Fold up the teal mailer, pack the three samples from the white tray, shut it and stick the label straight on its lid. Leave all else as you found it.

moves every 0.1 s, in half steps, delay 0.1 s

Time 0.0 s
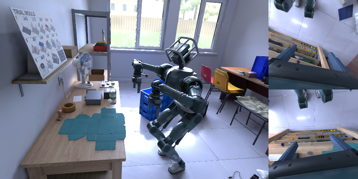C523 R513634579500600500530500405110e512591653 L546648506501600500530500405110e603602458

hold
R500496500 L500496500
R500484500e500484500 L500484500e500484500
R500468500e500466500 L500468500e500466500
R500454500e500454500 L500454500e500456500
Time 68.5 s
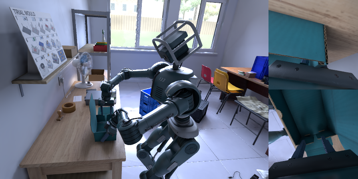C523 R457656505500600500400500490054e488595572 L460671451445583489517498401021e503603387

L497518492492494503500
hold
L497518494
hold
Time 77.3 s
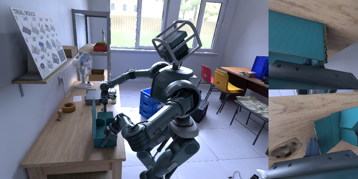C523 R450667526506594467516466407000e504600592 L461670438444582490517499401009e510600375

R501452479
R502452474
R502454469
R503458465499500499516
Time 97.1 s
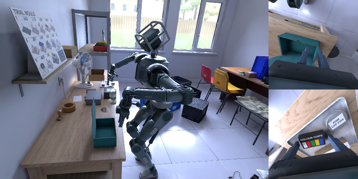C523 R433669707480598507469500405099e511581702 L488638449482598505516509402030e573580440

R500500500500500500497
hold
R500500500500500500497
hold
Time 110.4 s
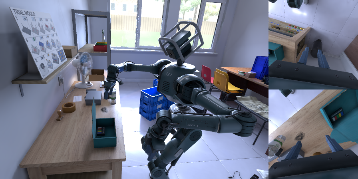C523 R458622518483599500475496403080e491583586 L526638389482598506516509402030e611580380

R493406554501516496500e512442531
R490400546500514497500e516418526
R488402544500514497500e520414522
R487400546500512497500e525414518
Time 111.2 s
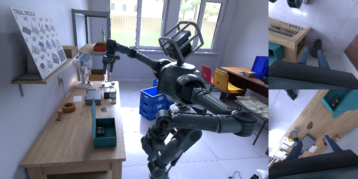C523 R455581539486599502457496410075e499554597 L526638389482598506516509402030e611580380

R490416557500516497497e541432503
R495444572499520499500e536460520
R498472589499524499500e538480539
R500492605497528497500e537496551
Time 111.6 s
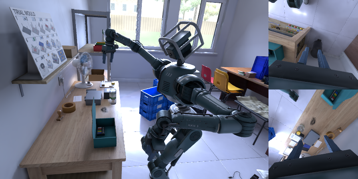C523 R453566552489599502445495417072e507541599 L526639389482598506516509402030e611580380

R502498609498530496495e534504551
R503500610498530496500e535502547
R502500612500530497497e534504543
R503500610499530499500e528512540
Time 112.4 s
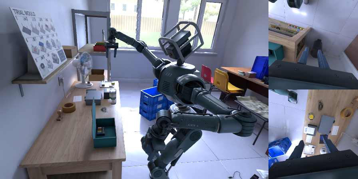C523 R453566599495600502415497448060e520543617 L526638389482598506516509402030e611580380

R502500609500530497497
R502498609500530497500
R502500609498530496500
R501500606498528496500
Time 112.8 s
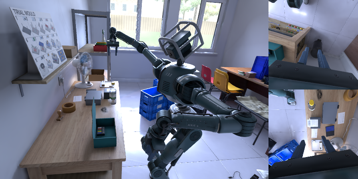C523 R454566622498600501405498468056e522545620 L526638389482598506516509402030e611580380

R501500600500526497500e475490471
R500500564500518500500
R499496524501508501497
R499498501
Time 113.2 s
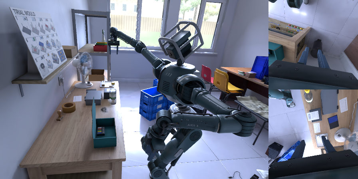C523 R454566639500600499401500484056e518544616 L526638389482598506516509402030e611580380

hold
hold
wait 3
R499498499
hold
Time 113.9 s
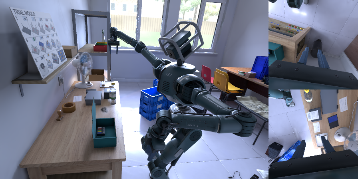C523 R454566639500600500401500484053e518544615 L526638389482598506516509402030e611580380

hold
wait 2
B501499500
B502495500
B505489500
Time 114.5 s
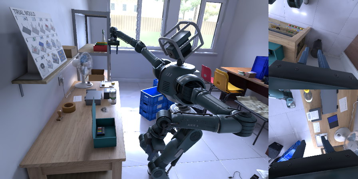C523 R454565639500600500401500484053e517544615 L526638389482598506516509402030e611580380

B507484500
B509480500
B511476500
B512472500
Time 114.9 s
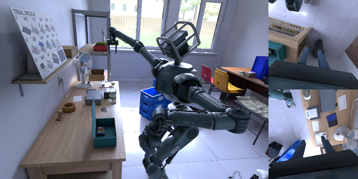C523 R450566644500600500401500484053e513544621 L522638394482598506516509402030e607580385

B514469501
B515467501
B516465500
B516463500
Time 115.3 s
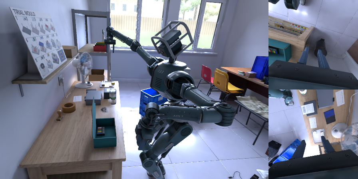C523 R442565656500600500401500484053e505544632 L514638406482598505516509402030e600580397

B517462500
B517462501
B517462501
R500500500 B517462501
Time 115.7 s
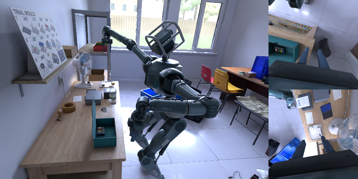C523 R432566670500600500401500484053e495544647 L505638420482598505516509402030e590580412

B517463500
B515466500
B514469500
B513471500
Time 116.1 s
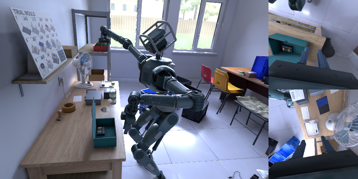C523 R422566684500600500401500483053e486544660 L495638435482598505516508402030e580580426

B511475500
B510478500
B508483500
B506487500
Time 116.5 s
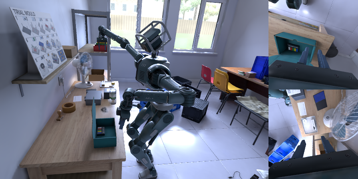C523 R415566694500600500401500483053e479544670 L488638445482598505516508402030e573580436

B503492500
hold
hold
hold
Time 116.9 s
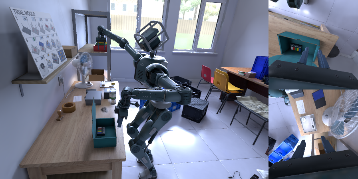C523 R413566698500600500401500483053e476544674 L486638448482598505516508402030e571580439

hold
hold
hold
hold
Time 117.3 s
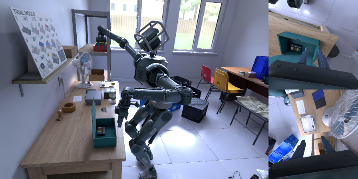C523 R413566697500600500401500483053e477544674 L486638448482598505516509402030e571580439

R501546501
R501590501
R502612504
R501610501
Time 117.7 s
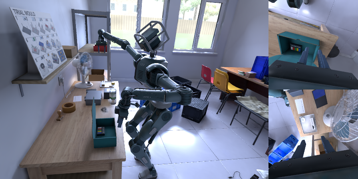C523 R413578698500600500401500483053e481549681 L486638448482598505516509402030e571580439

R503610500
R503610503
R502610504
R501612501
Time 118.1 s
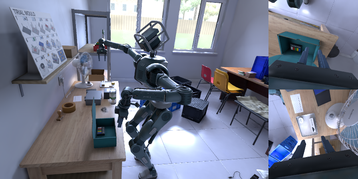C523 R414601698500600501401500484053e486560689 L486638448482598505516509402030e571580439

R501608501
R503610503
R503608503
R501608501497500500500
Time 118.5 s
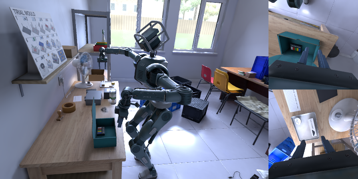C523 R414625699500600501401500484053e489568693 L486638448482598505516509402030e571580439

R501608501
R501602501
R501564501
hold
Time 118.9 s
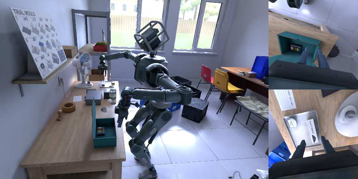C523 R414646699500600500401500484053e487574692 L486638448482598505516509402030e571580439

R500500500
hold
hold
hold
R503536500
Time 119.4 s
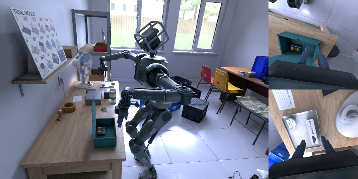C523 R414647699500600500401500484053e487575692 L486638448482598505516509402030e571580439

R504572501
R504584501
R503570500501502501500
R501556499e490526493 Le500498500
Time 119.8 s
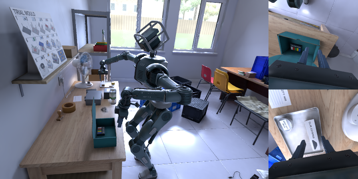C523 R415661699500600500401500484053e485578691 L486638448482598505516509402030e571580439

R501544501
R501526501500500500500
hold
R499500499
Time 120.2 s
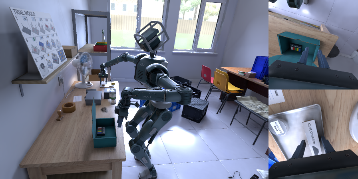C523 R415668699500600500401500485053e483582690 L486638448482598505516509402030e571580439

R500500500500500500497
hold
R500500500500500500497
R500500500500500500497
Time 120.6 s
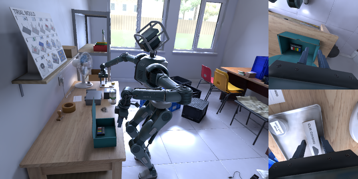C523 R415668699500600500401500484049e483582690 L486638448482598505516509402030e571580439

R500500500500500500497
R500500500500500500497
R500500500500500500497
R500500500500500500497
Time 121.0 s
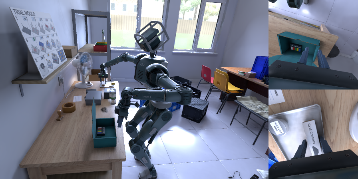C523 R415668699500600500401500484043e483582690 L486638448482598505516509402030e571580439

R500500500500500500497
R500500500500500500497
R500500500500500500497
R500500500500500500497
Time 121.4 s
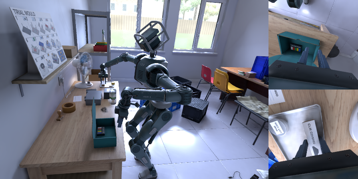C523 R415668699500600500401500484038e483582690 L486638448482598505516509402030e571580439

R500500500500500500497
R500500500500500500497
R500500500500500500497
hold
R500500500500500500497
R500500500500500500497
R500500500500500500497
R500500500500500500497
R500500500500500500497
R500492500500500500497
R499454501500500500497
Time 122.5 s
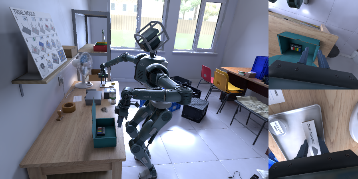C523 R415668699500600500401500484033e483582690 L486638448482598505516509402030e571580439

R499412499500500500497
R501396487500500500497
R503404470500500500497
R507422449500500500497
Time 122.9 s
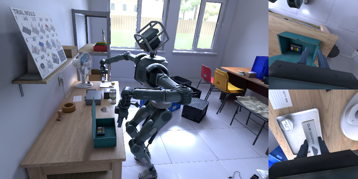C523 R415654698500600500401500484033e487578693 L486638448482598505516509402030e571580439

R512438426500500500497
R515448409499500499497
R516454399499500499497
R516458396499500499497
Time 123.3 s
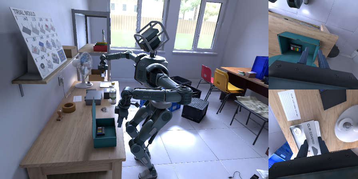C523 R418639684499600500401499484033e491575695 L486638448482598505516509402030e571580439

R517458395500500500497e484480491
R516458396500498500497
R516456396499498499497
R516458396499500499497
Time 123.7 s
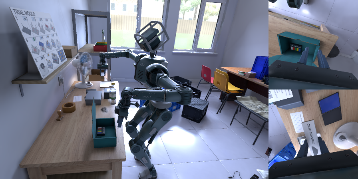C523 R421630662499600501401499484033e489572693 L486638448482598505516509402030e571580439

R517458398499500499497
R517458395499500499497
R517458398499500499497e458468466
R516458396500500500497e456462459
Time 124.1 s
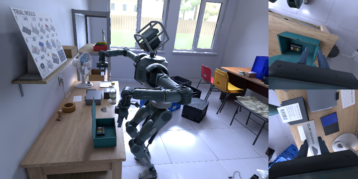C523 R425621640500600500401500484033e482567688 L486638448482598505516509402030e571580439

R516458396500500500497e456460453
R516460396500500500497e455462446
R516460396497498500497
R517470395497498500497
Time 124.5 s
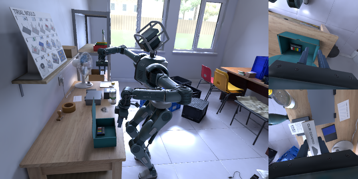C523 R428612618500600501401500484033e472559678 L486638448482598505516509402030e571580439

R517482392
R518492391
R517498389500500500500e458474413
R517500389e464476410
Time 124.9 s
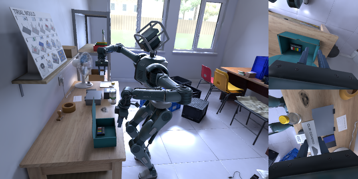C523 R432607595500600500401500483033e463554664 L486638448482598505516508402030e571580439

R517500389e468482409
R518500388e472488405
R517500389500500500497e479490403
R517500389500500500497e485494400
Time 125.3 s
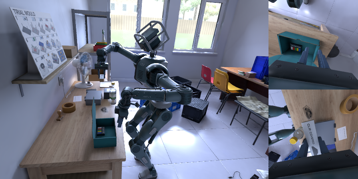C523 R436607572500600501401500483033e456549643 L486638448482598505517508402030e571580439

R518500391497498500497e490498400
R518500391497498500497
R517500389499500501497
R517500386499500501497
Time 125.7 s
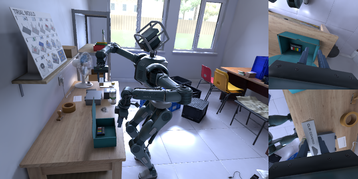C523 R440607548500600500402500482033e454549622 L486638448482598505516508402030e571580439

R517500395500500500497
R511500436500500500497
R504500476499500501497
hold
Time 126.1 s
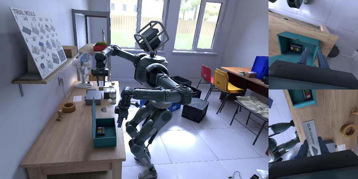C523 R444607528500600501402501482033e457551601 L486639448482598505517509402030e571580439

hold
hold
hold
hold
R499498504
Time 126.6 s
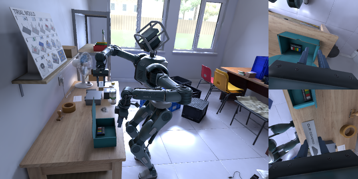C523 R443607528500600500402500482033e457551601 L486638448482598505516509402030e571580439

hold
R499500501
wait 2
B500501500
B499504500
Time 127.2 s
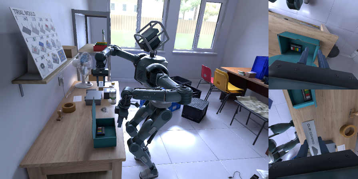C523 R443607528500600500402500482033e457551602 L486638448482598505516509402030e571580439

B497509500
B496514500
B495519500
B494523499
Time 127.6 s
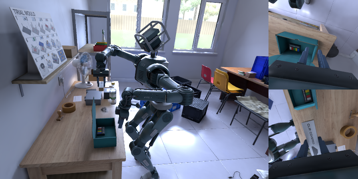C523 R445607525500600500402500482033e458551599 L488638445482598505517508402030e573580436

B493527499
B492530499
B491533500
B491535500
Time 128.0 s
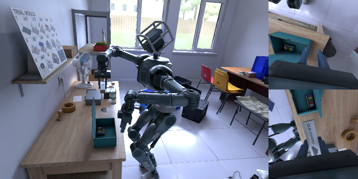C523 R449607515500600500402500483033e463551589 L492638435482598505516508402030e577580426

B491537499
B490537499
B490538499
B490538500
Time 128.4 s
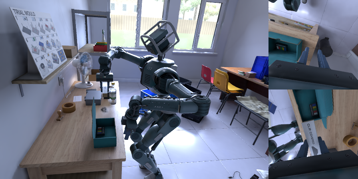C523 R456607501500600500401500483033e470551574 L498639420482598506516509402030e584580411

B490538499
B490536499
B491533499
B492531500
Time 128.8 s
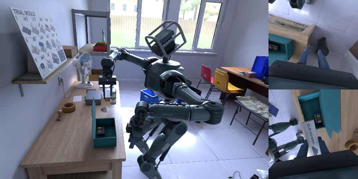C523 R463607486500600500401500483033e477551559 L505639405482598506516509402030e590580396

B492529500
B493525500
B494521500
B496517499
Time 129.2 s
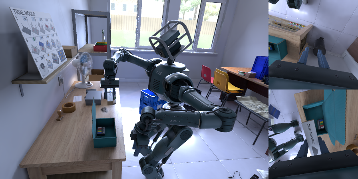C523 R468607474500600500401500483033e482551548 L511639394482598506516509402030e596580384

B497512499
B498507500
hold
R500500500500500500497
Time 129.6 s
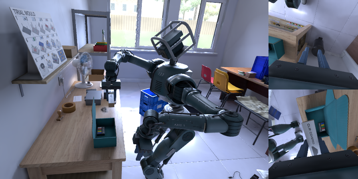C523 R471607469500600500401500483033e485551543 L513639389482598506516509402030e598580379

R500500500500500500497
R500500500500500500497
R500500500500500500497
R500500500500500500497
